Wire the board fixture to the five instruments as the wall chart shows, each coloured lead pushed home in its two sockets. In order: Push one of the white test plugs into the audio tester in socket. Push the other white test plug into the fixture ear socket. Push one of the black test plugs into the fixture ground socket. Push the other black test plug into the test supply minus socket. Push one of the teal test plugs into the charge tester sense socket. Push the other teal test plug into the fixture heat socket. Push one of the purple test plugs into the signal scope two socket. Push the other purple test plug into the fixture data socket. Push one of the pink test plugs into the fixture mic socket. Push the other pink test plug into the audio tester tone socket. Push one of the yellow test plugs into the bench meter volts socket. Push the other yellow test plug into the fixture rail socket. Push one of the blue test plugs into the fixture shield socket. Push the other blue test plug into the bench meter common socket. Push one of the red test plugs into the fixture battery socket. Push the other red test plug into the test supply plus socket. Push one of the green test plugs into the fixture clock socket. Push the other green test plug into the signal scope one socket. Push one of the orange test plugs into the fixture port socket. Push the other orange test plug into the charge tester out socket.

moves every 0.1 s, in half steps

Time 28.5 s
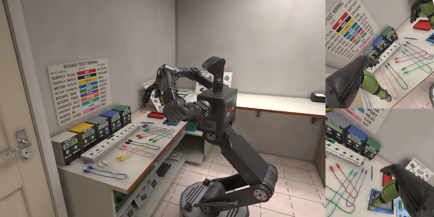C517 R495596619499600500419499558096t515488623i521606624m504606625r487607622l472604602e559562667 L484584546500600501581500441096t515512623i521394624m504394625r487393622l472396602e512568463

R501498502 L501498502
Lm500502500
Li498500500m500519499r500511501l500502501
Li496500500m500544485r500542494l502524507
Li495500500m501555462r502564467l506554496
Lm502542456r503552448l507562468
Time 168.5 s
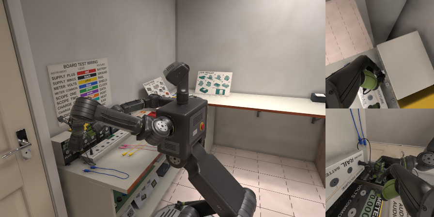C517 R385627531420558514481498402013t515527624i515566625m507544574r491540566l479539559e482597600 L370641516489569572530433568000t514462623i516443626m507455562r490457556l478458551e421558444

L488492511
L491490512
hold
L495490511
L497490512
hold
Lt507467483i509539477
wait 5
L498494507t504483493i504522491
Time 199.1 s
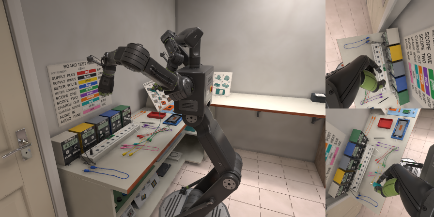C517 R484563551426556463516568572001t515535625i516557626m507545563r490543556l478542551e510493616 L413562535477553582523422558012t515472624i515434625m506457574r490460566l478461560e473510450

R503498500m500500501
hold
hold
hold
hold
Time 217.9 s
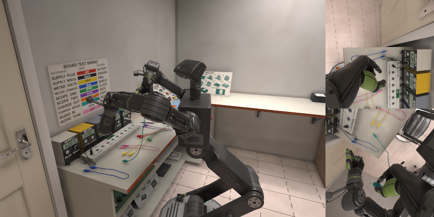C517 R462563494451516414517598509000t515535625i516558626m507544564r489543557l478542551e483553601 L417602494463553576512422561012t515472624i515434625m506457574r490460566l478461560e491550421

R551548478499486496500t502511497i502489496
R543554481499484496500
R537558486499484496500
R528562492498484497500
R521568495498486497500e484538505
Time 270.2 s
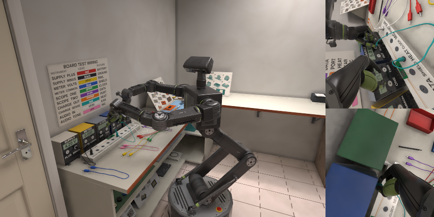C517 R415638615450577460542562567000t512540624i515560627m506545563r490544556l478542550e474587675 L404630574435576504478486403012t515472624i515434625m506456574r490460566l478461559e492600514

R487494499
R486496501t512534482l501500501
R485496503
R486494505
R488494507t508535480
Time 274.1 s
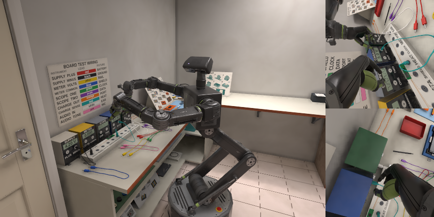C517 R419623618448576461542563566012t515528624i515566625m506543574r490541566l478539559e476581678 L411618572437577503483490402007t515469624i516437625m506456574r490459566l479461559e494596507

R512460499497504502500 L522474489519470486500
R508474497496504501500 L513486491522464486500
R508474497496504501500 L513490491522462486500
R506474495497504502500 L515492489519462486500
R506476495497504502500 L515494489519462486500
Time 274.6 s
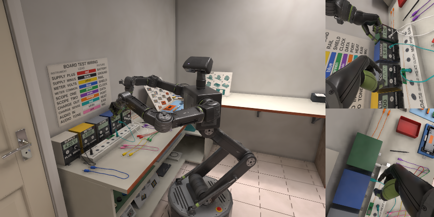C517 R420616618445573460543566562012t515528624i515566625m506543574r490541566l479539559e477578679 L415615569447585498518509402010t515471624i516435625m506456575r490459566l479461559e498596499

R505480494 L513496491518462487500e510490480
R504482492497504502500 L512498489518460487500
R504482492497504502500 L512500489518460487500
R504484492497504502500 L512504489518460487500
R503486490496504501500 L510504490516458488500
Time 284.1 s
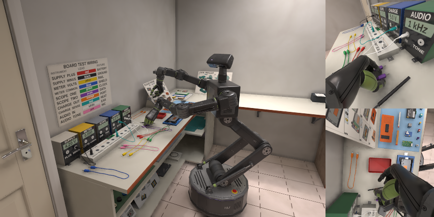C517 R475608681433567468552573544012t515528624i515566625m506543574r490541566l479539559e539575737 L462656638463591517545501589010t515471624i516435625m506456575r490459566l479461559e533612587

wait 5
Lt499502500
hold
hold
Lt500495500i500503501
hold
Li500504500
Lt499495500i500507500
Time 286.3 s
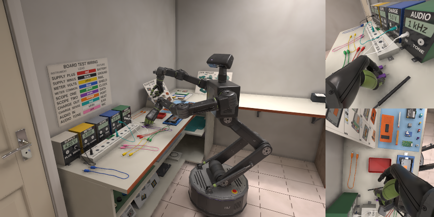C517 R475608681433567468552573544012t515528624i515566625m506543574r490541566l479539559e539575737 L463656638463591517546501589000t516464624i516442626m507456568r490460561l479460555e533613587

Lm500500497l500500498
hold
Li501509497m500500497r500499498l500499499
hold
L502494499
R503496498 L502490499t501493498r499499499l500499499e497486500
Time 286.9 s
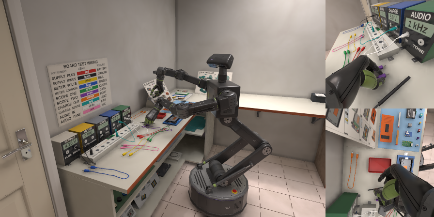C517 R475608681433567468552573544012t515528624i515566625m506543574r490541566l479539559e539575737 L463656638463591517545501589001t515465625i516442626m507456564r490459558l479460553e533612587

R504494499 L503484498e496478495
R506492498 L505478496501502502500e496478491
R509492498 L506472495502502503500
R509492498 L508464494502504503500
R509490498 L512460493502506503500
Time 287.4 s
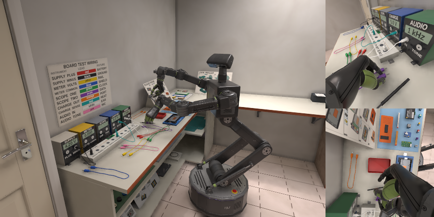C517 R476606681433567468552573544012t515528624i515566625m506543574r490541566l479539559e540575738 L463650638462591519547501588001t516465625i516442626m507456564r490458557l478459552e532607583

R509490498 L516454491504506505500
R510490500 L516446488504506505500
R512488499 L519440486504508505500
R513488498 L525436487505510506500
R513488498 L527430485504510509500t501491497m500499500r500499500e504470458
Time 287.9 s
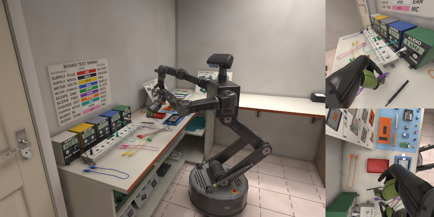C517 R478604681433567468552573544012t515528624i515566625m506543574r490541566l479539559e541574739 L468636635459588525553501585001t516465625i516442626m507456564r490458557l478459552e532603574

R514488499 L529422482504510509500e506464454
R514488499 L530418480506512508500t501490497i501510497m500499499r500499499e506464458
R514488499 L531418482506512508500t501492497i501509497l500500499
R514488499 L531416482506512508500t501493498i501508498
R513492501 L533416484506514508500t501492497i501509497
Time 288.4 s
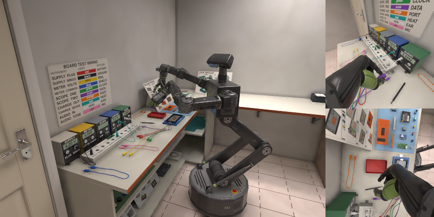C517 R482601682433567468552573544012t515528624i515566625m506543574r490541566l479539559e542573740 L476614631455583534562501578001t516465624i516442626m507455563r490457556l478459551e534594562

R513492501 L533416484506512508500t501492498i501508498
R514494499 L530416483504512509500e514464468
R514494499 L528414484504512509500l501500501e515460469
R512496499 L528414487506512508500i501508497m500501501e514464475
R512496499 L526414488506510508500
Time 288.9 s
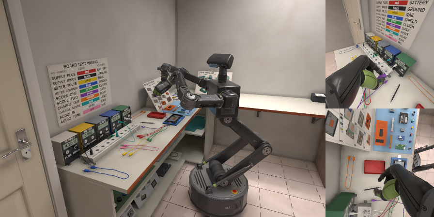C517 R485600682433567468552573544012t515528624i515566625m506543574r490541566l479539559e543572741 L483591627453577543571503571001t516464624i516442626m507455563r490457556l478459552e538584554

R513498501 L523412491506510508500
R513498501 L520410490506512508500
R514498499 L518410491506512508500
R514498499 L517412493505510506500e512460496
R513500501 L515410494503508508500e513456501
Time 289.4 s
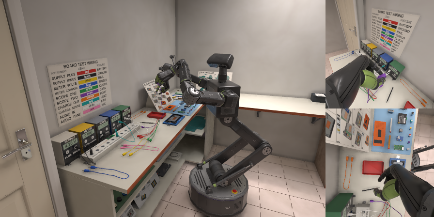C517 R488600682433567468552573544012t515528624i515566625m506543574r490541566l479539559e544572743 L488569625453572551577505564001t516465624i516442626m507456564r490457557l478459552e541574552

R513500501 L514408495503508508500e512456506
R513500501 L513408498505508506500e509458513
R512502499 L510412497504506505500e511458515
R512502499 L508416497504504505500e512456516
R510502500 L508420497504504505500
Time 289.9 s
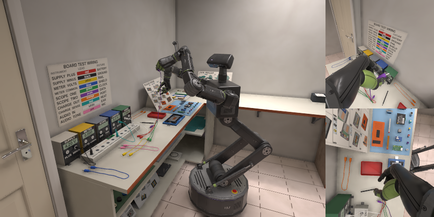C517 R491601682433567468552573544012t515528624i515566625m506543574r490541566l479539559e545573744 L491542625453568556580507559001t516465624i516442626m507456564r490457557l478459552e544562555

R510500500 L506426498502504503500
R510502500 L504436499501504502500
R510500500 L504442499501502502500
R507500500 L504448499
R506500498 L503454498501500502500
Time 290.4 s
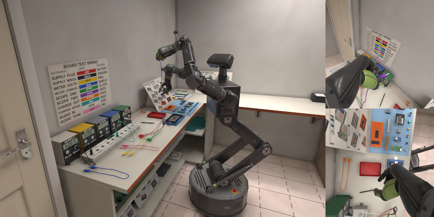C517 R493602683433567468552573544012t515528624i515566625m506543574r490541566l479539559e546573745 L491525625454567558582507557001t516465624i516442626m507456564r490457557l478459552e547553560

R506500498 L503462498
R504500499 L503470498501500502500
R504500499 L504478499
R504498499 L502484499
L502490499
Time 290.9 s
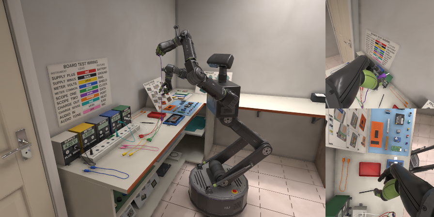C517 R493603683433567468552573544012t515528624i515566625m506543574r490541566l479539559e546574745 L491518625453566559582507557001t516465624i516442626m507456564r490457557l478459552e549548564

L503494498
hold
hold
hold
hold
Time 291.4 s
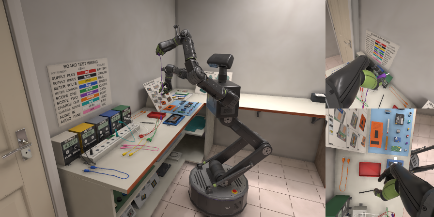C517 R493603683433567468552573544012t515528624i515566625m506543574r490541566l479539559e546574745 L491518625453566559582508557001t516465624i516442626m507456564r490457557l478459552e549548564

hold
hold
hold
hold
hold
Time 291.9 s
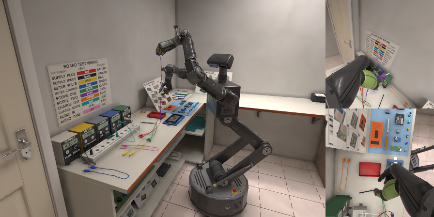C517 R493603683433567468552573544012t515528624i515566625m506543574r490541566l479539559e546574745 L491518625453566559582508557001t516465624i516442626m507456564r490457557l478459552e549548564

hold
hold
hold
hold
hold
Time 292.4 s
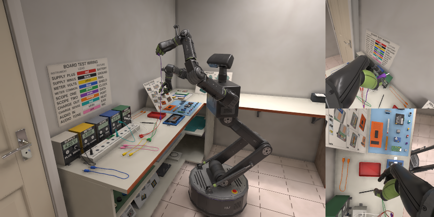C517 R493603683433567468552573544012t515528624i515566625m506543574r490541566l479539559e546574745 L491518625453566559582508557001t516465624i516442626m507456564r490457557l478459552e549548564

hold
hold
R502492499e502490499 L502492499e503492498
R502478499e502476499 L502478499e503478498
R503462498e500464500 L503462498e500466500
R503450498e499458498 L504452499e500456503
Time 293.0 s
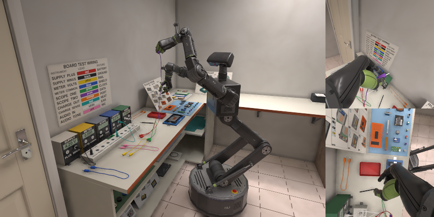C517 R493598683433567468552573544012t515528624i515566625m506543574r490541566l479539559e546569745 L491513625453566559582508557001t516465624i516442626m507456564r490457557l478459552e549543564

R503446498e499454498 L504446499e504452505
R502452499e499458498 L504452499e502456503
R503456500e499460498 L503456498e500460500
R502458499e500460500 L502458499e500460500
R503460498e500460500 L502458499e500462500
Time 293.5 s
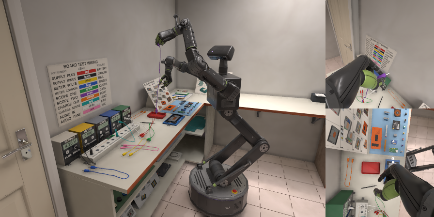C517 R493585683433567468552573544012t515528624i515566625m506543574r490541566l479539559e546557745 L491500625453566559582508557001t516465624i516442626m507456564r490457557l478459552e550531564

R503460498e500462500 L503460498e497464500
R502462499e500462500 L504462499e498464497
R502472499e500466503 L504472499e494468492
R504486499 L503486498
hold
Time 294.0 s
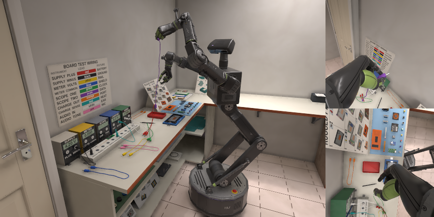C517 R493578682433567468552573544012t515528624i515566625m506543574r490541566l479539559e546548745 L491492625453566559582508557001t516465624i516442626m507456564r490457557l478459552e549522563

R502498499
hold
hold
hold
hold
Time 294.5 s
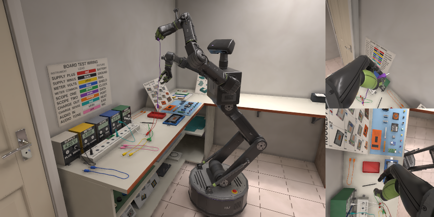C517 R493578683433567468552573544012t515528624i515566625m506543574r490541566l479539559e546548745 L491493625453566559582508557001t516465624i516442626m507456564r490457557l478459552e549523563

hold
hold
hold
hold
hold
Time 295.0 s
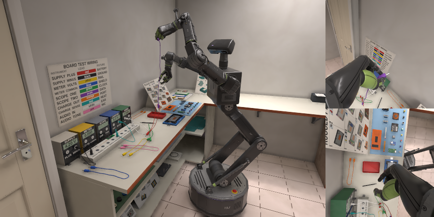C517 R493578682433567468552573544012t515528624i515566625m506543574r490541566l479539559e546548745 L491493625453566559582508557001t516465624i516442626m507456564r490457557l478459552e549523563

hold
hold
hold
hold
hold
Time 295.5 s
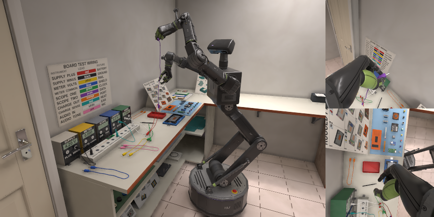C517 R493578682433567468552573544012t515528624i515566625m506543574r490541566l479539559e546548745 L491493625453566559582508557001t516465624i516442626m507456564r490457557l478459552e549523563

hold
hold
hold
R503492500 L503492498
R503478500e499480498 L503478498e500482500
R503460498e499462498 L504460499e500464500
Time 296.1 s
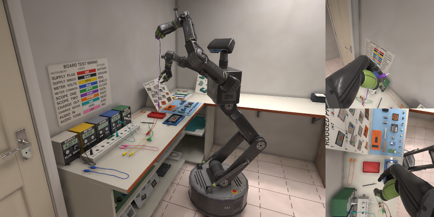C517 R493574683433567468552573544012t515528624i515566625m506543574r490541566l479539559e546547745 L491489625453566559582508557001t516465624i516442626m507456564r490457557l478459552e549521564

R503450498e499454498 L504450499e501454502
R503448498e498456497 L503448498e502454506
R502452499e498458497 L502452499e501456504
R502460499e499460498 L504460499e499462498
R502470499e498464501 L503470498e495470494
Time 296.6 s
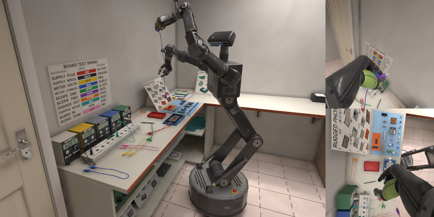C517 R493562683433567468552573544012t515528624i515566625m506543574r490541566l479539559e546534745 L491477625453566559582508557001t516465624i516442626m507456564r490457557l478459552e550508564

R503484498e498480501 L503484498e495484494
hold
hold
hold
hold
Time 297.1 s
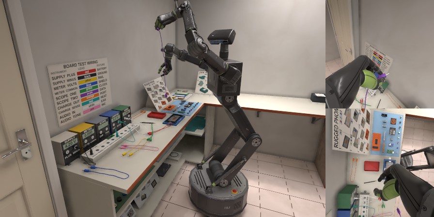C517 R493561683433567468552573544012t515528624i515566625m506543574r490541566l479539559e546532745 L491476625453566559582508557001t516465624i516442626m507456564r490457557l478459552e549506563

hold
hold
hold
hold
hold
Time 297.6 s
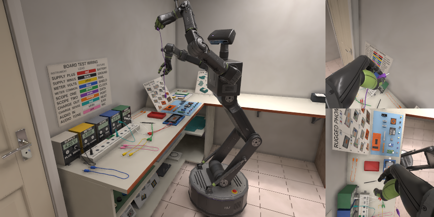C517 R493561682433567468552573544012t515528624i515566625m506543574r490541566l479539559e546532745 L491476625453566559582508557001t516465624i516442626m507456564r490457557l478459552e549506563

hold
hold
hold
hold
hold
